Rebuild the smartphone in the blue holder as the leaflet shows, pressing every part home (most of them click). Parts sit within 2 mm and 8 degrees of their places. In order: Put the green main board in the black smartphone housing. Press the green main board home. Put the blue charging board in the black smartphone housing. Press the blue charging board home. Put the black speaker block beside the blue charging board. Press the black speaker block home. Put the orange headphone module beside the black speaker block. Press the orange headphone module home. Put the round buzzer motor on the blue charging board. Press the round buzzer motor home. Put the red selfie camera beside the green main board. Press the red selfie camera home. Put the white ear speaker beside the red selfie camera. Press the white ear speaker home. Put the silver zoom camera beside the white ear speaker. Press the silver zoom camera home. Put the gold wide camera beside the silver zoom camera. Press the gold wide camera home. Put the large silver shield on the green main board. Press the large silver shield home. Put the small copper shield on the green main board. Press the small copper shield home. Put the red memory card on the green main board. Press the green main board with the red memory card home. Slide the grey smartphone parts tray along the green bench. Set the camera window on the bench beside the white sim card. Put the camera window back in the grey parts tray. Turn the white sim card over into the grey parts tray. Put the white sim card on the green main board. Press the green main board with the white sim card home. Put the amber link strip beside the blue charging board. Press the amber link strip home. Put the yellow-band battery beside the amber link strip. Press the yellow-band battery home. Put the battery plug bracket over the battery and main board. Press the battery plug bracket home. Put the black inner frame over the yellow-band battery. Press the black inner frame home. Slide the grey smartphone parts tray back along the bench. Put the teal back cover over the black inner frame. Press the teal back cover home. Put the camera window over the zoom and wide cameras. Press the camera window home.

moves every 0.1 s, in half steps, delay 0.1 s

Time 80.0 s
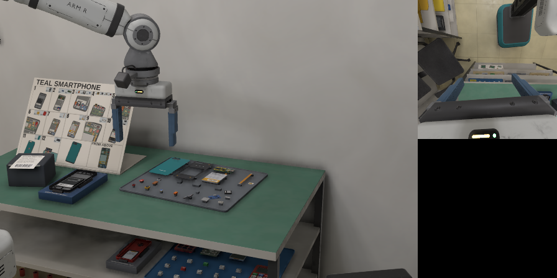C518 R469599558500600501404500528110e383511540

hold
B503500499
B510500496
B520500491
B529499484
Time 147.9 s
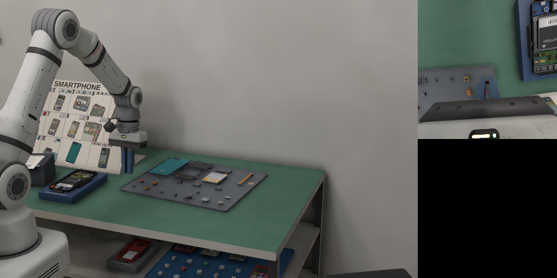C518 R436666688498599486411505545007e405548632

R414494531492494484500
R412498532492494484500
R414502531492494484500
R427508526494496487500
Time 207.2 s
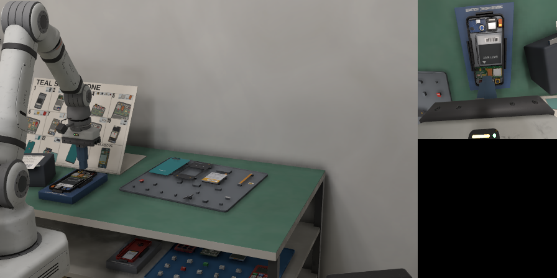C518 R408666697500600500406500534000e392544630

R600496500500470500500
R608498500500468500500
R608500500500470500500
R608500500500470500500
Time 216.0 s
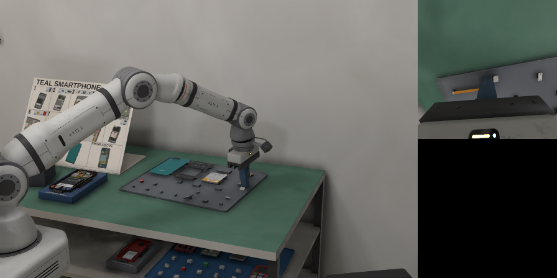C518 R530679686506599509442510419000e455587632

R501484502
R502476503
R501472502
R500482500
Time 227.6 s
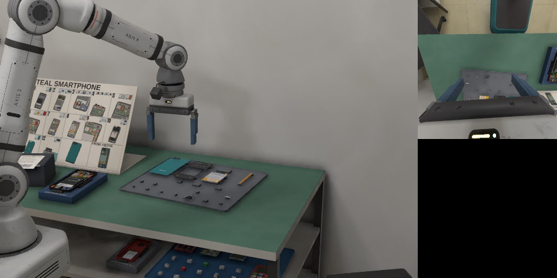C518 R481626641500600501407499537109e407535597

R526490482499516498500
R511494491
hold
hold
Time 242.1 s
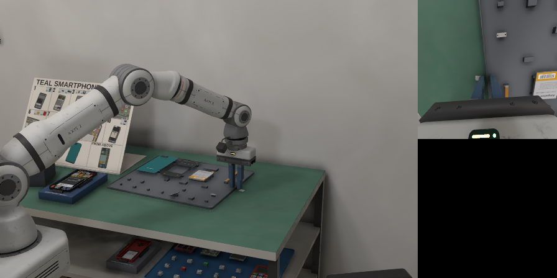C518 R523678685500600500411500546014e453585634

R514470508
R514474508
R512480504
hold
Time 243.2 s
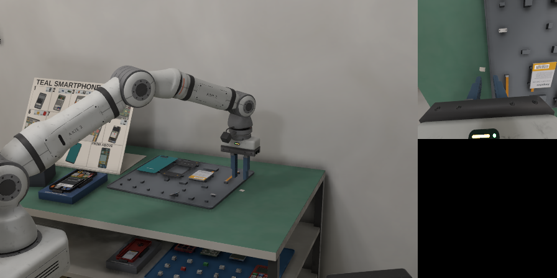C518 R526671686500600500411500546026e454587634

R497476499500498500500
R484476496498486497500
R468484489496470493500
R450490483494452490500
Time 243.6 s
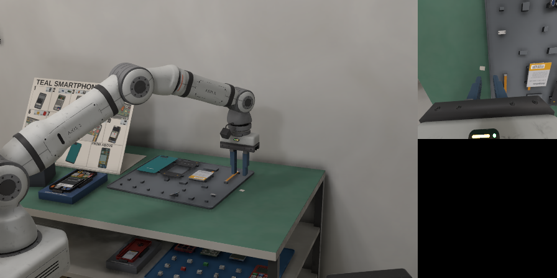C518 R524667686502600500408502539026e450580633

R435494478490438487500
R427496476486432488500
R426498475483432487500
R426498475481432488500
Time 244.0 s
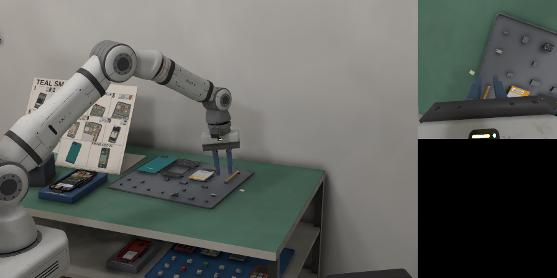C518 R512666682511599495401511500026e441568631

R426498475479432489500
R427498476477432493500
R427500476475432494500
R427500476473434493500
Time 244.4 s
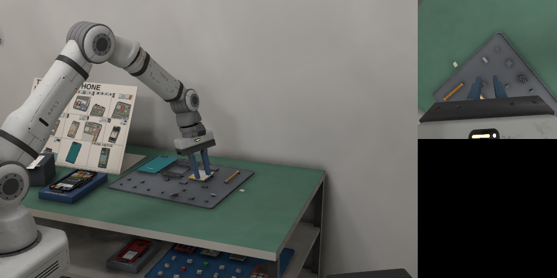C518 R496666676523597489415515449026e428556629

R429500475473438493500
R438504479476446496500
R452510482479456496500
R470520490485472498500
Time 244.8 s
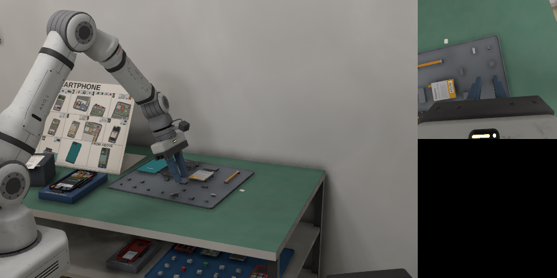C518 R481667671534593484448505415026e418549628

R485528495493488500500
R495528499497496502500
R497520499
hold
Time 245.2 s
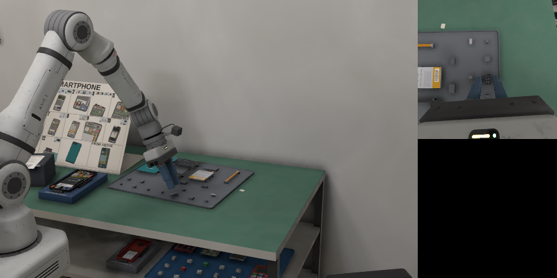C518 R477672670537591482461498408026e417550630

R502502499
hold
R500500500
hold
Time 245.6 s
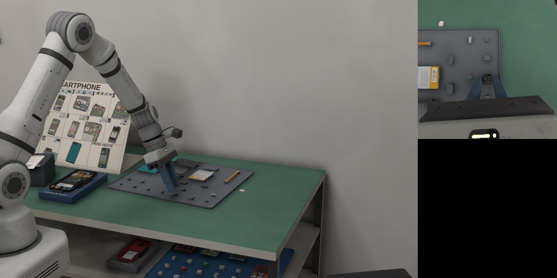C518 R477673670537591482461498408026e417551631

hold
hold
R498510501503502501500
R498520501507504503500
R498522501
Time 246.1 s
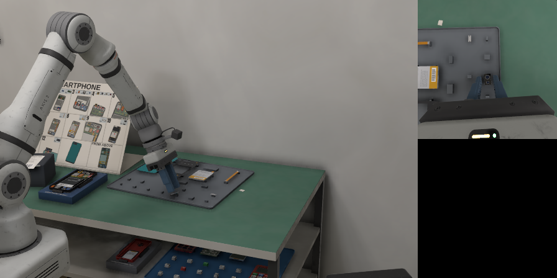C518 R477675670536592484459500409026e418552631

R499516498
hold
hold
R500500500
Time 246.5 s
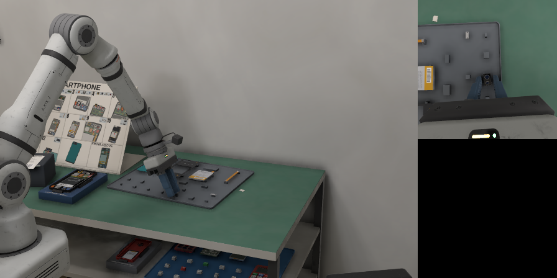C518 R477678670536592484459500409026e419553632

R500500500500500500497
hold
hold
R500500500500500500497
hold
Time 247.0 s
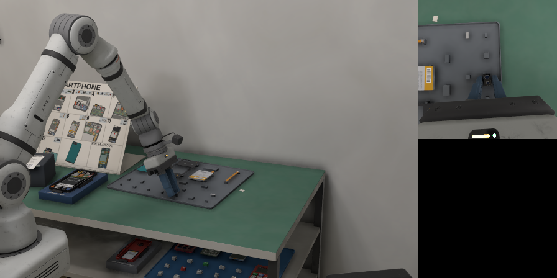C518 R477678670536592484459500409020e419553632

R500500500500500500497
hold
R500498500500500500497
hold
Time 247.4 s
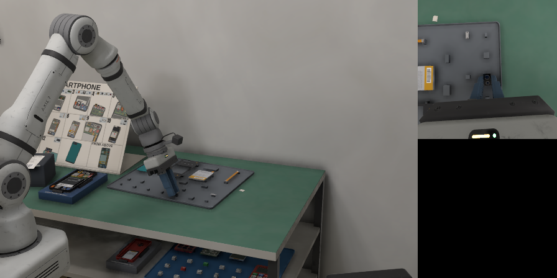C518 R477678670535592484459500409016e419553632

hold
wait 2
R500490500
R500482500
R500476500500502500500
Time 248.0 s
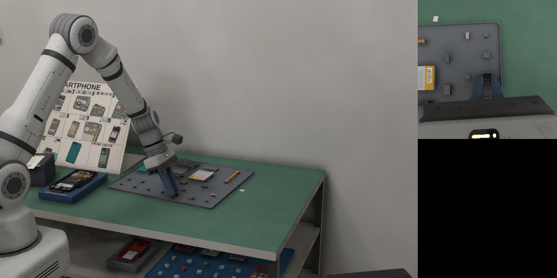C518 R477676670536592484459500409016e418552631

R505476501501504502500
R523480507508516502500
R544486511515532502500
R563494515521548504500
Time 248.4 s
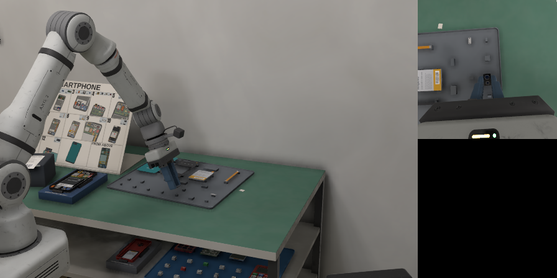C518 R480672671533593485451503413016e420551629

R576498522525558506500
R583500525525562506500
R585500524523564507500
R583500522521566508500
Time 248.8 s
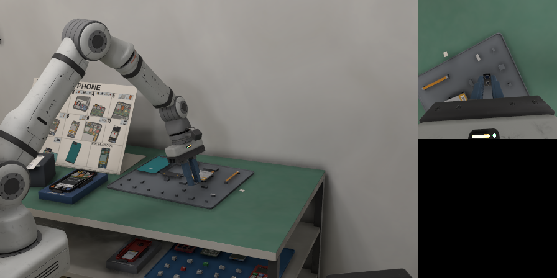C518 R496671676523597489419513443016e432559630

R583500522520566509500
R585500524518566510500
R585500524515566510500
R582502523513564511500
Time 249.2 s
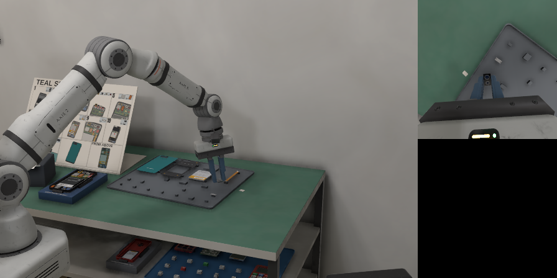C518 R515671681511599494401511492016e445573632

R576502522513560511500
R567504518510552508500
R553506514507542508500
R532512511503526505500
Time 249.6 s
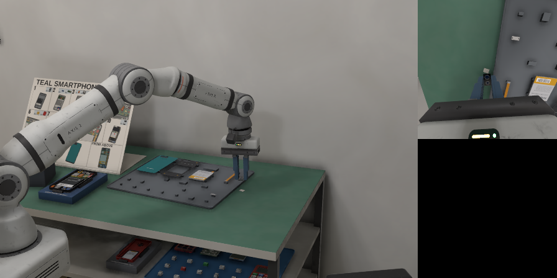C518 R530672685502600499406502534016e456592634

R516518504501514502500
R507518500
R503512501
R501506502
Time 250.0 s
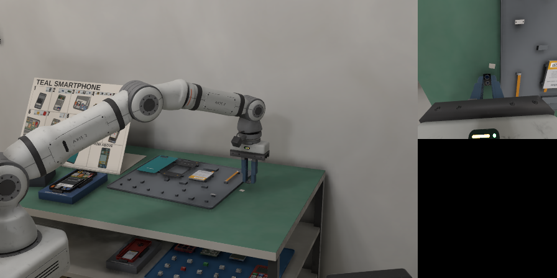C518 R534675686500600500410500543016e459597634

R500502500
hold
hold
hold
hold
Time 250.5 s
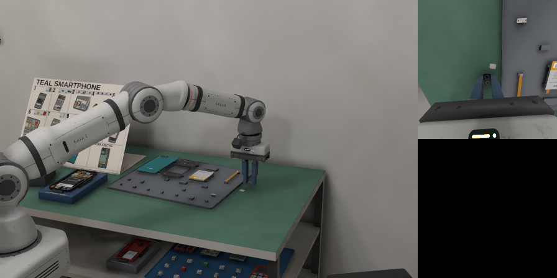C518 R534676686500600500410500543016e459598634

hold
R500510500
R500518500
R500520500501502502500
R500512500
R500506500
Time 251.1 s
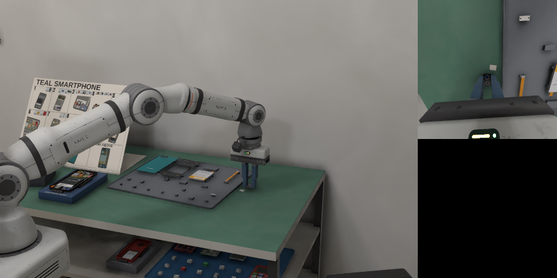C518 R534679686499600501410499544016e459600635

hold
hold
hold
R500498500500500500506
hold
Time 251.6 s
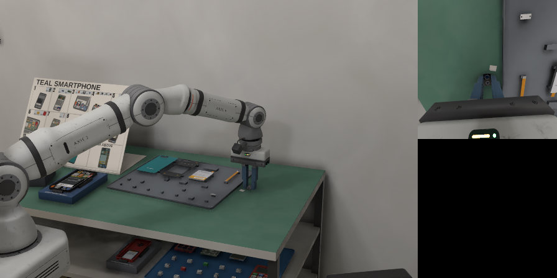C518 R534680686499600501410499544016e459600635

R500500500
hold
R500498500
R500494500
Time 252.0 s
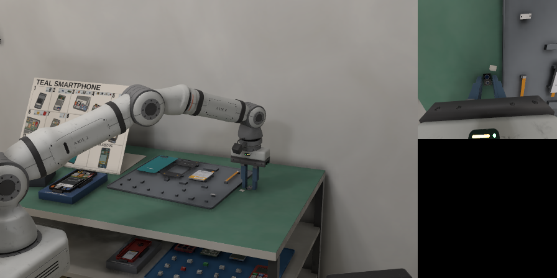C518 R534680686499600501410499544022e459600635

R500492500
hold
hold
hold
R500486500
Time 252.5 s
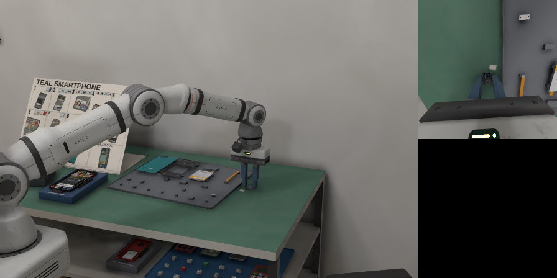C518 R534679686499600501410499544022e459599635

R499474498499498498500
R498468497498490497500
R495474496496480498504
R492482495491464496500
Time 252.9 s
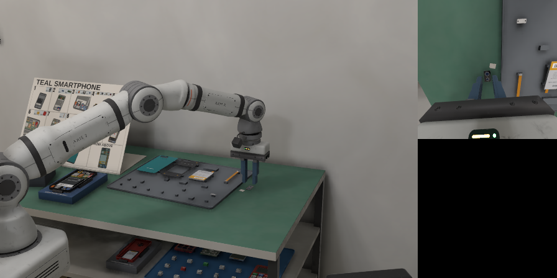C518 R534674686501600500409501541022e458596634

R489488493484448493500
R485494490480438494500
R485498490479436496500
R487500489479438496500
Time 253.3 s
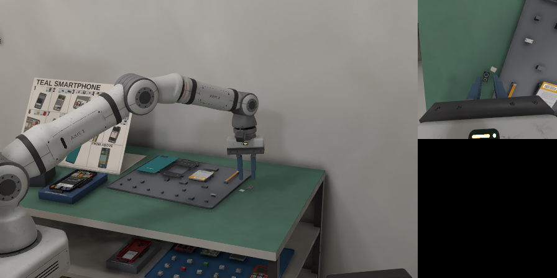C518 R531672684506599491400507506026e455592636

R488500491478440499500
R488500491478444502500
R490504492479450501500
R491506494485464502500
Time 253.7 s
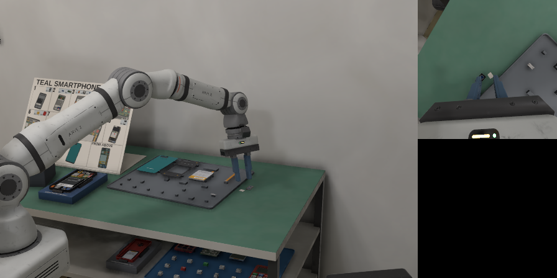C518 R528672682514597478410504456026e451588639

R495508496491480501500
R499512498496492500500
R500512500
R500508500500500500500
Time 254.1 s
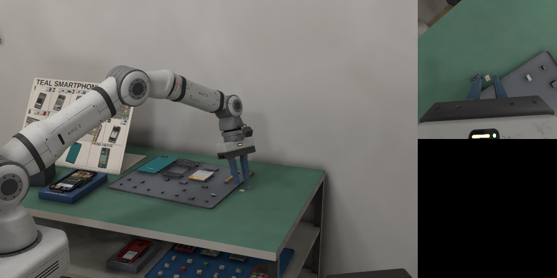C518 R527674682517595475417500444026e450588640

hold
hold
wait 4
R500502500500500500493
R500506500
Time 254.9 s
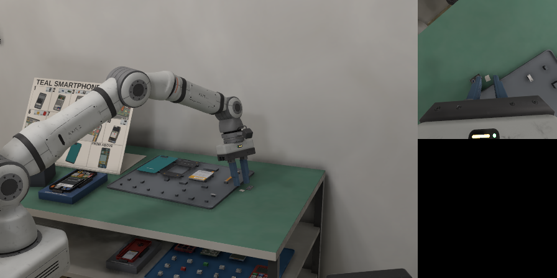C518 R528675681517595475417500444026e450589640

hold
R500502500500500500493
R499508498
R499514498500500500495
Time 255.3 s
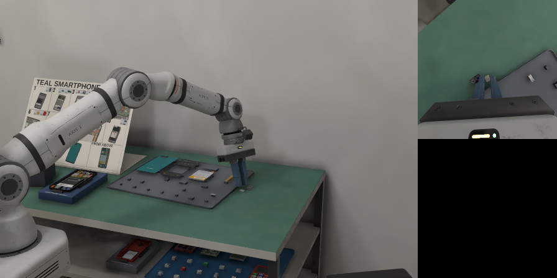C518 R528676682517595475417500444012e450589640

R500514500
R498510501500500500497
R498506501
R500504500
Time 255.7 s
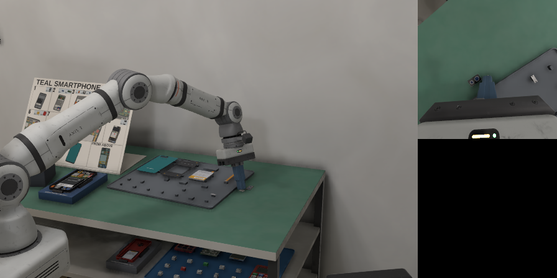C518 R527679682517595475417500444000e451590640

R500502500
R500502500500498500500
R500502500500484500500
R503502501500472500500
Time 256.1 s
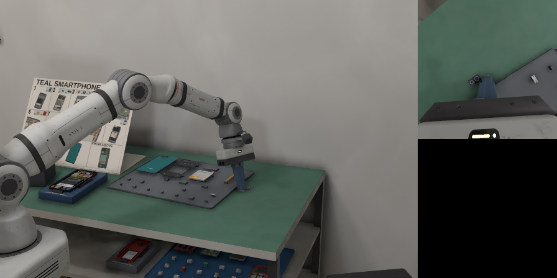C518 R527679682518595475418500442000e451590640

R503502501500466500500
R503502501500464500500
R503502501500464500500
R503502501500464500500
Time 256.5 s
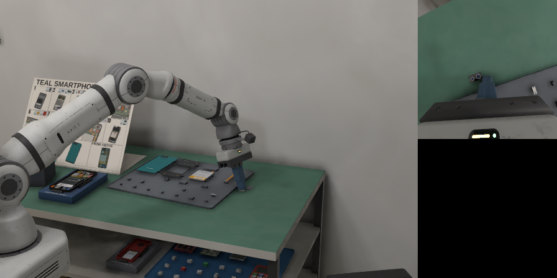C518 R528679682524595481438501421000e449585639

R503502501500464500500
R500502500500464500500
R500502500500464500500
R501502502498464501500
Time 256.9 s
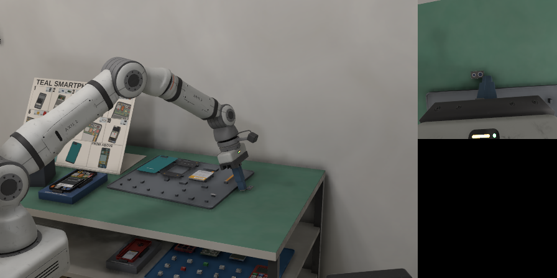C518 R528679682528595488458501409000e448582637

R504502502498464501500
R501502502500464500500
R501500502500464500500
R501500502501464502500
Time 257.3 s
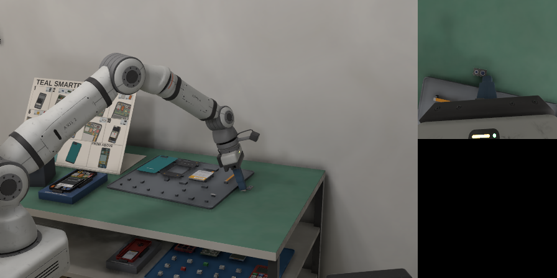C518 R529679683531595495485500401000e447579635

R502502503501464502500
R501500502500468500500
R501500502500480500500
hold
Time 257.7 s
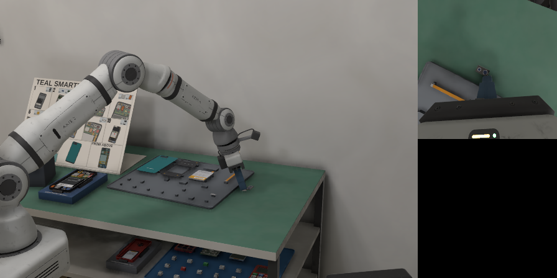C518 R529679683530595503510500401000e448576632

R500498500
R500494500
R500490500
R500486500
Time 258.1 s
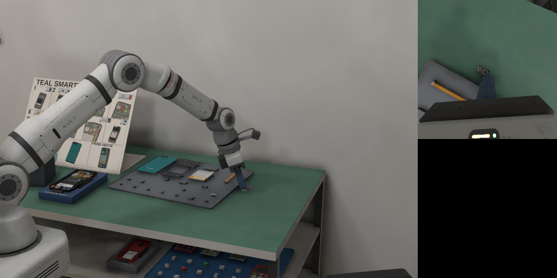C518 R529679683530595504510500401000e447576632

hold
hold
hold
R500486500
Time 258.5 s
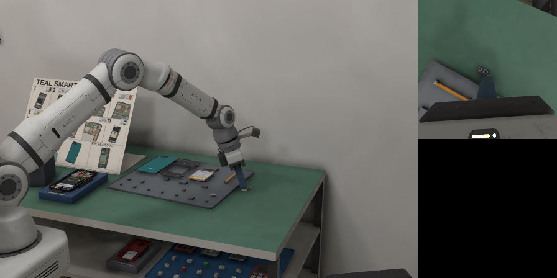C518 R529677683530595504510500401000e447575632

R500472500500498500520
R505470501499484503500
R511480503499472505500
R513490502499470505500
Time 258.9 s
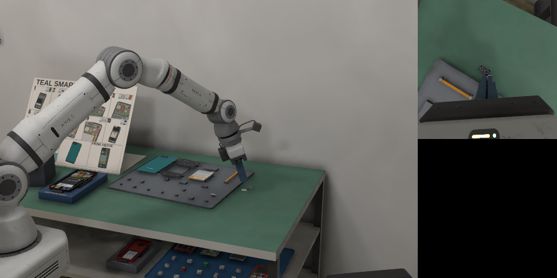C518 R530672683529596506518500402006e446574631

R510500501500476504500
R505508501499486503500
R503512501
R498508501
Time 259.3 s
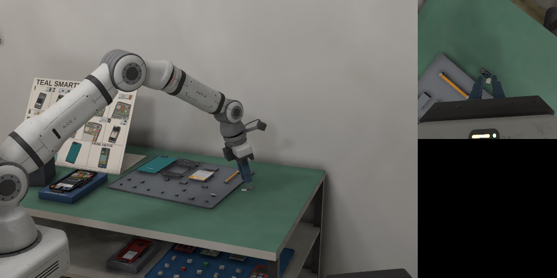C518 R532673684525596509533500405020e449575630

hold
hold
R500500500
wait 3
R500492500
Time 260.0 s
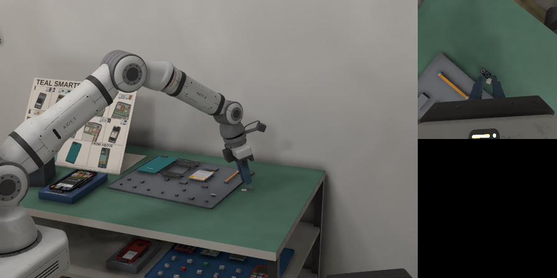C518 R531674684525596509532500405020e449576630

R500484500503504501500
R500486500505522504500
R503494501508540509505
R504500502511554510500
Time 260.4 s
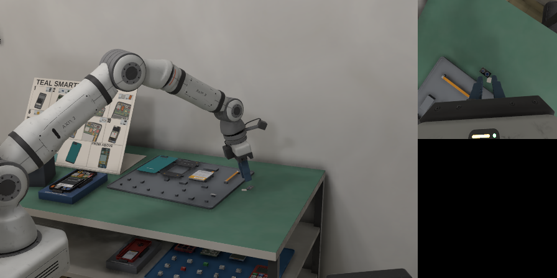C518 R531671684524597509522503402020e449575630

R504498502512564512500
R502498503513570513500
R502502503512570512500
R503500501510570513500
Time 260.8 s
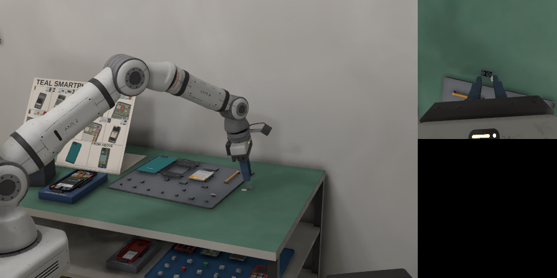C518 R532671685518598507467513406025e451579631

R502498503509570511500
R504500502507570512500
R504500502507570512500
R503500501506570510500
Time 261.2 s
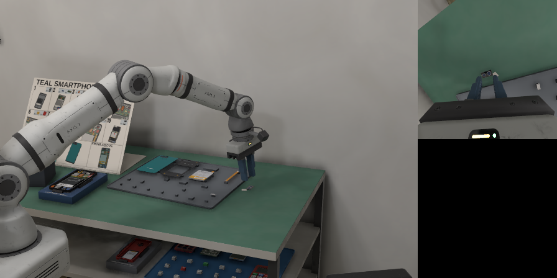C518 R533671685513599505428513432025e453583632

R501500502505570509500
R502500503503570510500
R504500502502570511500
R504500502502572511500
